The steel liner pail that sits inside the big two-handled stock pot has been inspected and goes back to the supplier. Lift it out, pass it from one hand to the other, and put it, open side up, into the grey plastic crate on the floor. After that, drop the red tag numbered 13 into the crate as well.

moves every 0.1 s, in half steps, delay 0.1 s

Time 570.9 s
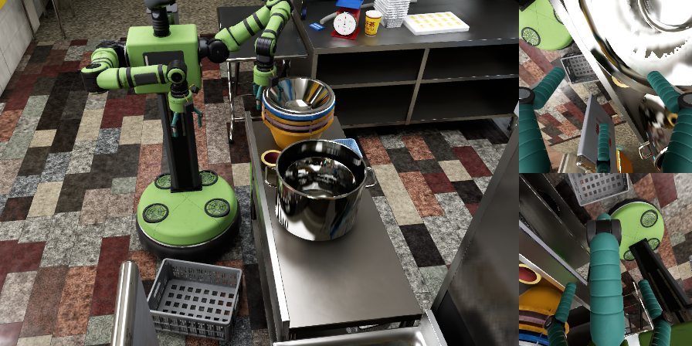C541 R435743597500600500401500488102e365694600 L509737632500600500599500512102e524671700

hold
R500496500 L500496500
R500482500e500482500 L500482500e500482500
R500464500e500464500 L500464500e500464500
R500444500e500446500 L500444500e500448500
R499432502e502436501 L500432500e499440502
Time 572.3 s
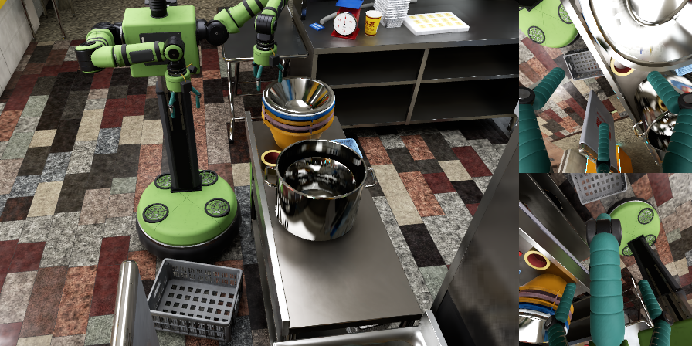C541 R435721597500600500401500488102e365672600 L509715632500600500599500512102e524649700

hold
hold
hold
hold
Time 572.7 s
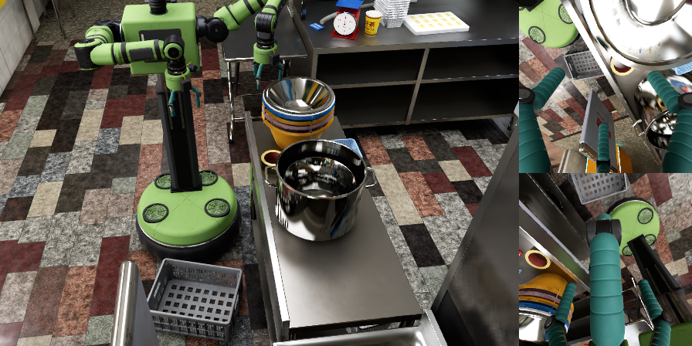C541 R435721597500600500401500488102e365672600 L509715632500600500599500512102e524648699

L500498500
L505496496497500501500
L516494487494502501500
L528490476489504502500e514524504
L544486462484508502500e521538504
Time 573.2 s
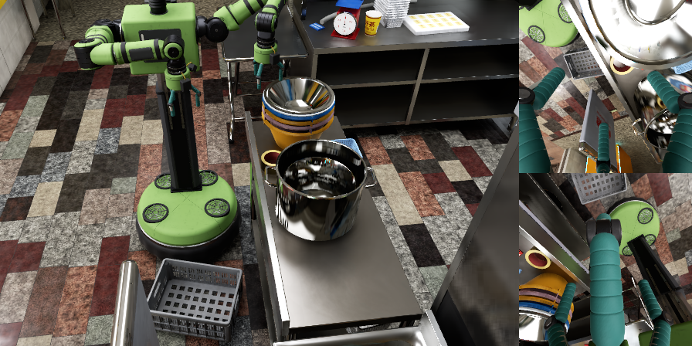C541 R435721597500600500401500488102e365671600 L509715631500600499599500512102e524649700

L561484452478508500500e528552504
L578482444474510499500e531564504
L593482439471512500500e533574501
L605486436469514499500e535588490
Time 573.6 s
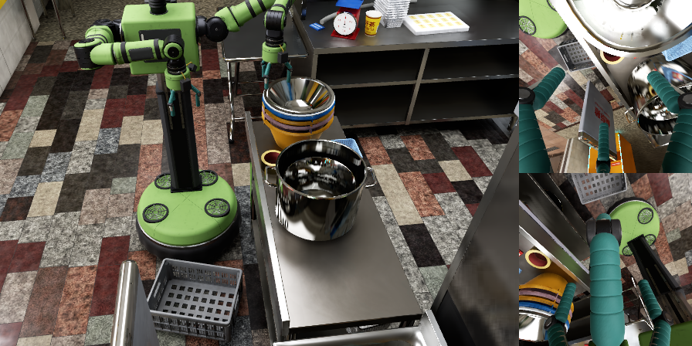C541 R435721597500600500401500488102e365671600 L518712625499599489600502507102e528656700

L615492432471514497500e535594480
L620502431472516498500e533600464
L623514431476516496500e529604452
L620530428479520496500e525606437
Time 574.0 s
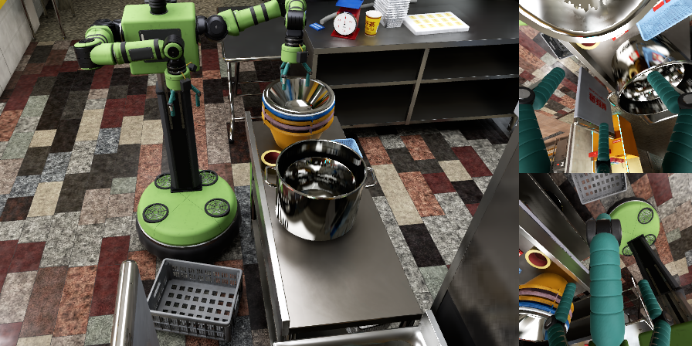C541 R435721597500600500401500488102e365671600 L537710613497596471600503498102e535674696

L609546426484522494500e515604419
L594558421490526493500e508598405
L574568415496528492500e498586388
L551574409502532494500e485570377
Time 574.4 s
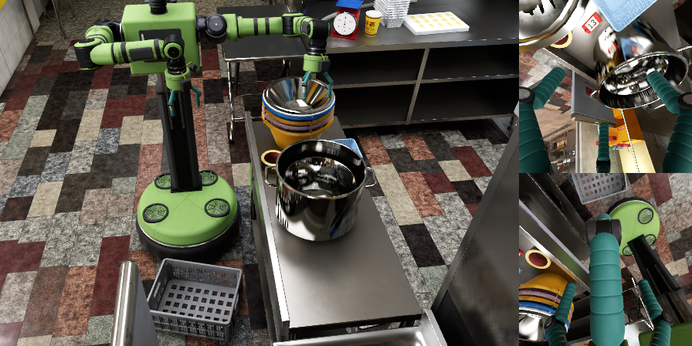C541 R435721597500600500401500488102e365671600 L554717602494593464599500485102e537690682

L528574408507538493500
L504568407511542491500
L484558408515546488500
L468544411518550488500
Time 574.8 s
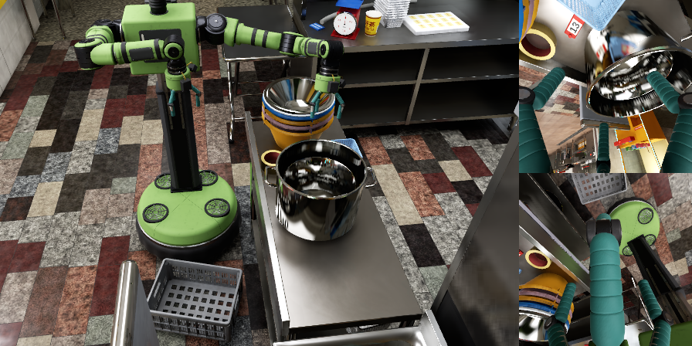C541 R435721597500600500401500488102e365671600 L559729588490594469594498466102e533697661

L454530417521552487500
L446514426522552486500
L443500438522550486500
L442488450522546486500
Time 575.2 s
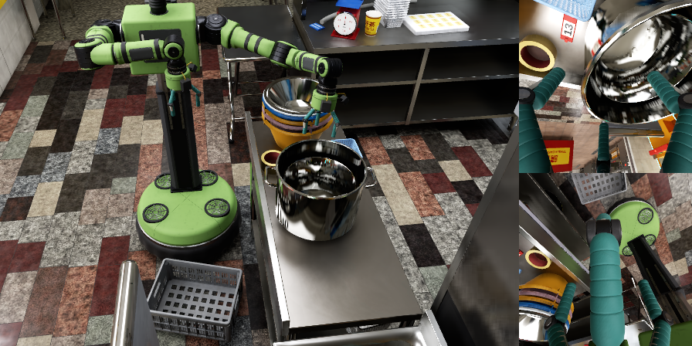C541 R435721597500600500401500488102e365671600 L553734575489598482581498441102e523694642

L447480460520542484500
L451474470519538486500
L458472477516532487500
L465472484514528490500
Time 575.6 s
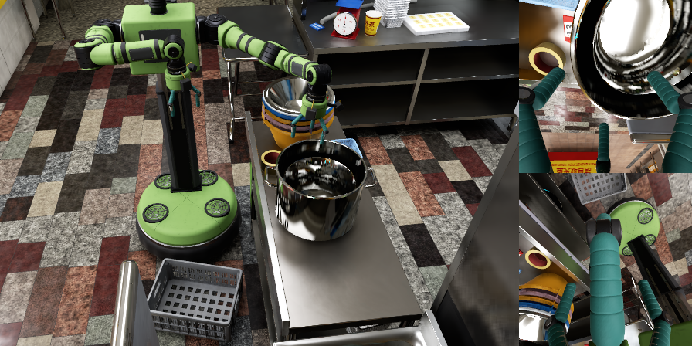C541 R435721597500600500401500488102e365671600 L544731568494600495565500424102e513687630

L473476489513522492500
L480482494509516494500
L488488497
hold
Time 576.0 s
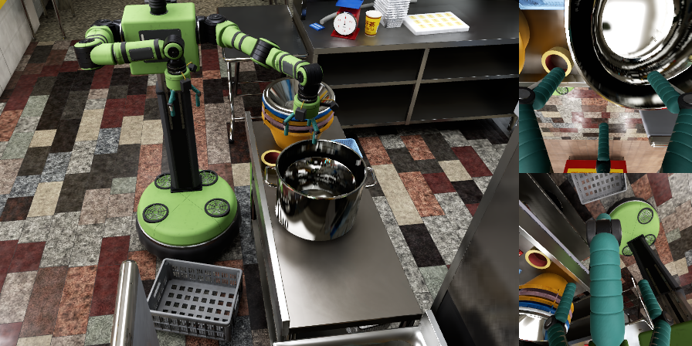C541 R435721597500600500401500488102e365671600 L540727567498600502556502417102e508683626

hold
hold
hold
L500506500500500500460
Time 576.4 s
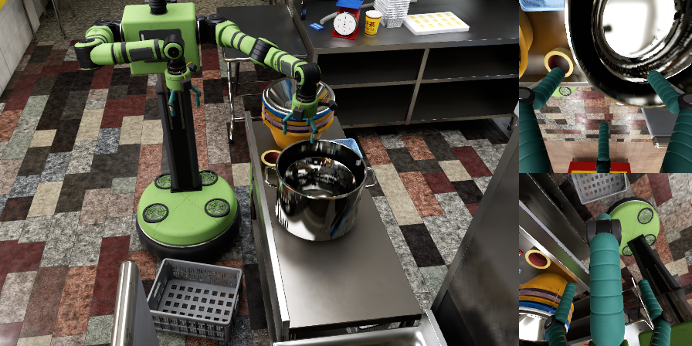C541 R435721597500600500401500488102e365671600 L539727567499600502555503416102e507683626

L500514500500500500460
L502532501500500500460
L502548501500500500460
L502562501502500501468
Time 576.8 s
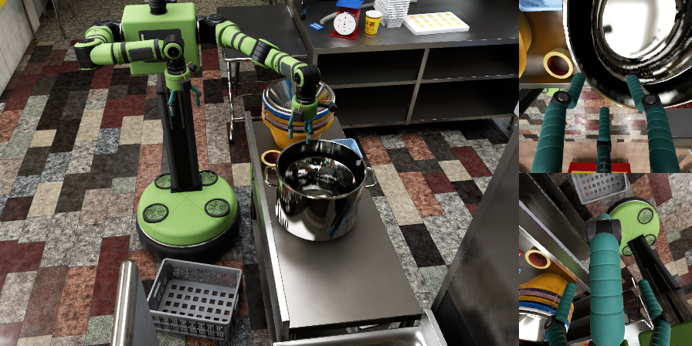C541 R435721597500600500401500488102e365671600 L539729567499600502555503416054e508684626

L500572500
L500578500
L500582500
L502576501
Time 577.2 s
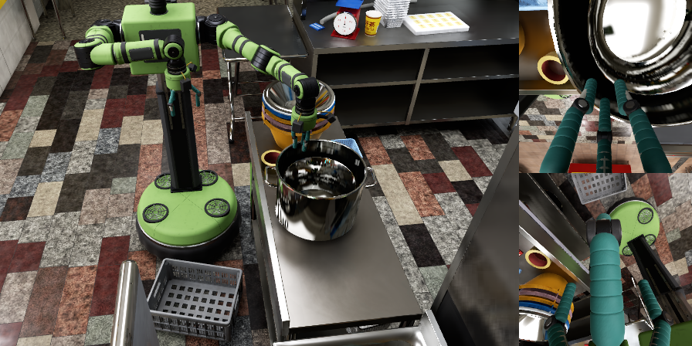C541 R435721597500600500401500488102e365671600 L539742567498600503555503416026e510692627

L502568501
L502552501
L500538500
hold
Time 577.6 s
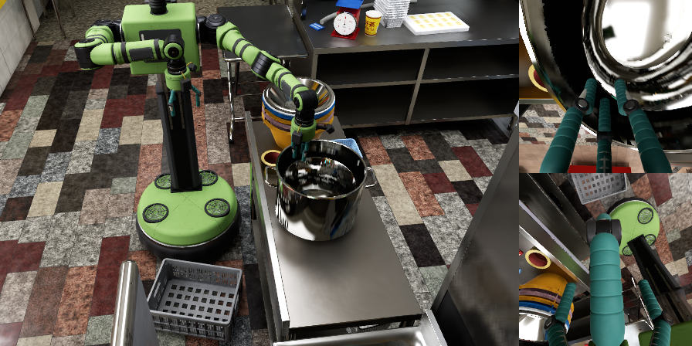C541 R435721597500600500401500488102e365671600 L540751567498600503555504416026e510697628

L500510500
hold
hold
hold
L499500502
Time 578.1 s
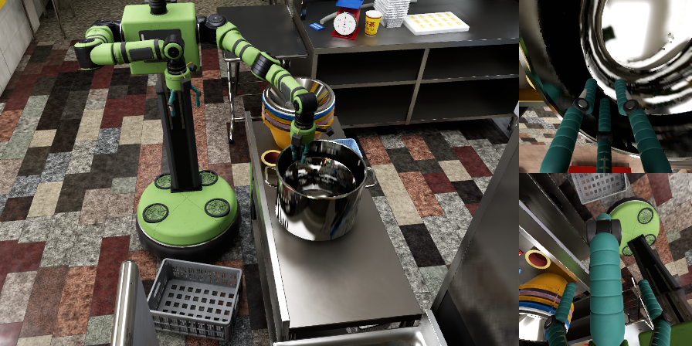C541 R435721597500600500401500488102e365671600 L540753567498600503555503416026e509698628

L498502503502500501500
L497502505503500502500
L496504507
L494504508505500503500
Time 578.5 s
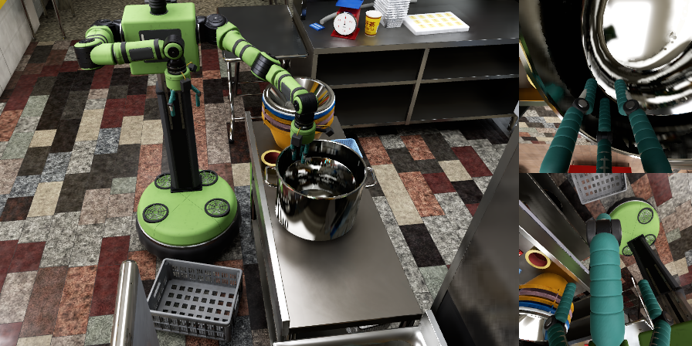C541 R435721597500600500401500488102e365671600 L539753567498600504555505416026e510698628

L494506513505500503500
L494506513504500505500
L493508510505500503500
L496508507
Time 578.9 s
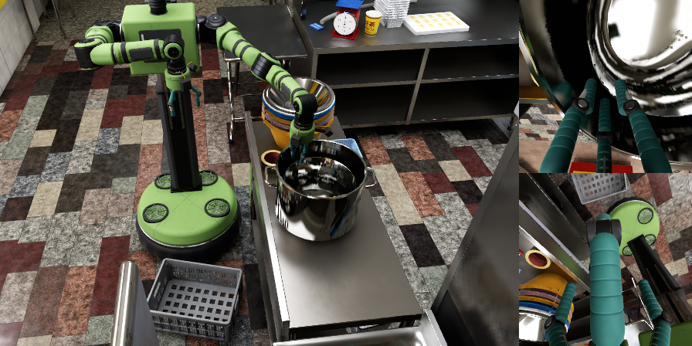C541 R435721597500600500401500488102e365671600 L538754569496600506555508417026e510699628

L498510503
L500512500
L500514500
L501516498
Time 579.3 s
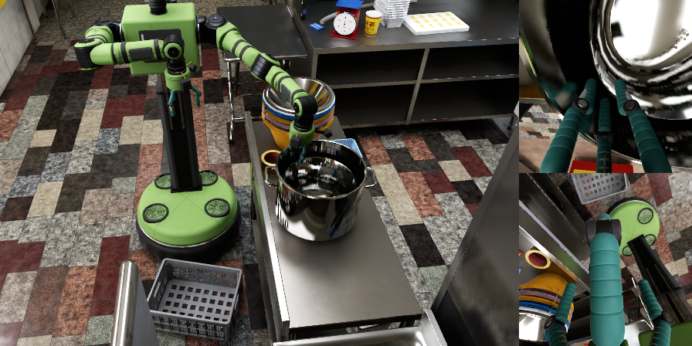C541 R435721597500600500401500488102e365671600 L538756570495600508555509417026e509699628

L501514498
L501514498498500499500
L502514497497500498500
L502514497495500497500
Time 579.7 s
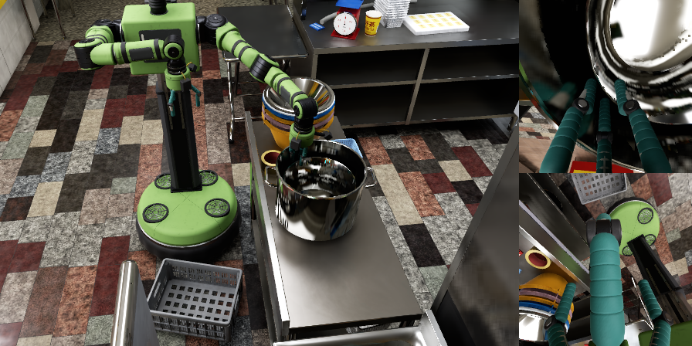C541 R435721597500600500401500488102e365671600 L538758569496600507555508417026e509700627

L503514495492500497500
L503514495492500497500
L504516493493500496500
L504516493493500496500
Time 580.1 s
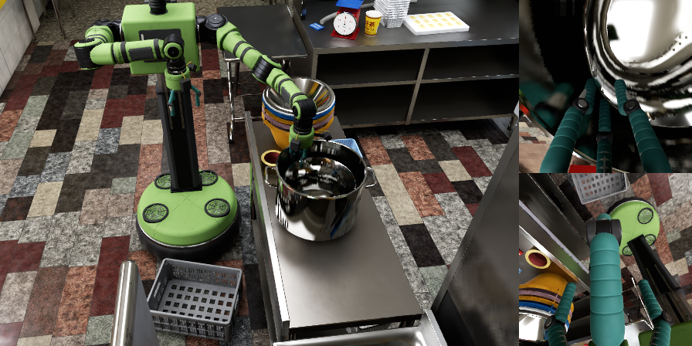C541 R435721598500600500401500488102e365671600 L539760569498600503555504416027e511703630

L506518492493500496500
L506516492493500496500
L504516493493500496500
L503514492493500496500
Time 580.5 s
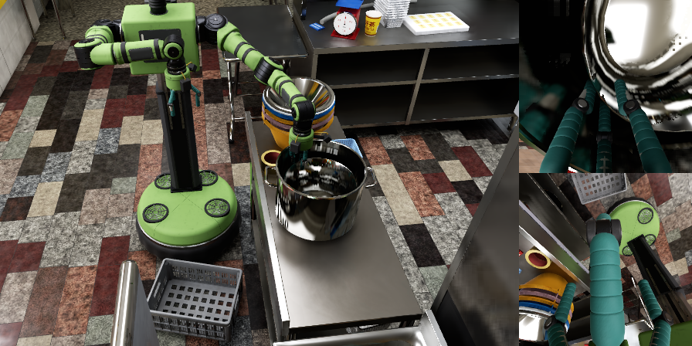C541 R435721597500600500401500488102e365672600 L539762568500600500555500416027e513705632

L503512495492500497500
L503508495
hold
hold
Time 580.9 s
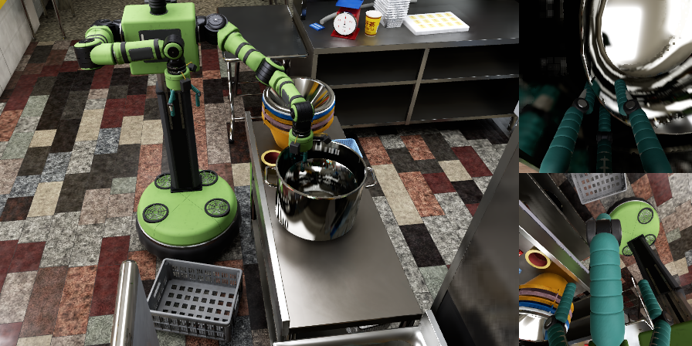C541 R435721597500600500401500488102e365671600 L540763567501600497555497416027e514707634

hold
L501502498500500500473
hold
hold
hold
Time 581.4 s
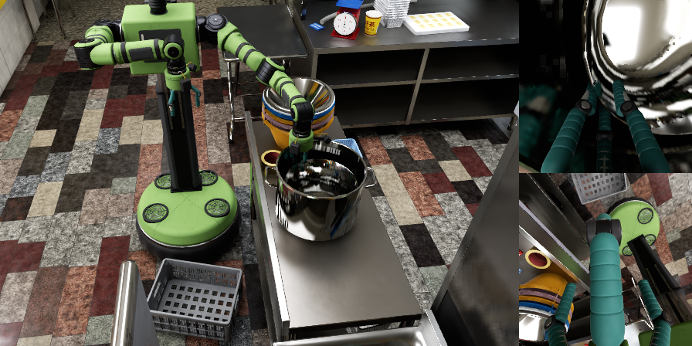C541 R435721597500600500401500488102e365671600 L540764567502600496555496417007e514707634

hold
hold
hold
R501500498500500500460 L499496502
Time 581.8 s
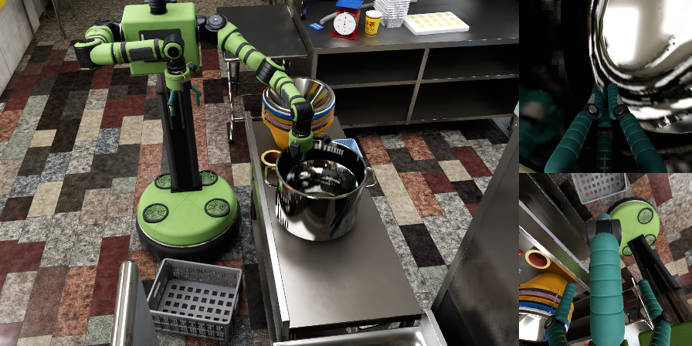C541 R435721597500600500401500488102e365671600 L540764567502600496555495417007e514707635

L499488502503500499500
L498474503
R500500500 L498460503500500500500
L497444505498500499500
